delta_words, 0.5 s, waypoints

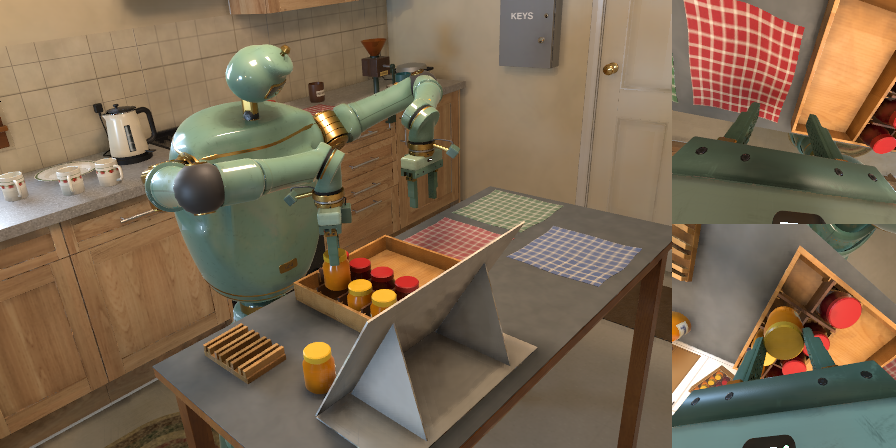R -54 571 1133, 1 100 0, 2 0 100, 51. L 176 551 1367, 1 100 -1, -72 0 -69, 66. Base. Camera 716, -4 40 91, 100 9 0

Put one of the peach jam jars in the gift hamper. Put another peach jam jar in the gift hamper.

R down 12 near 1 close 10 L right 0 B500500500
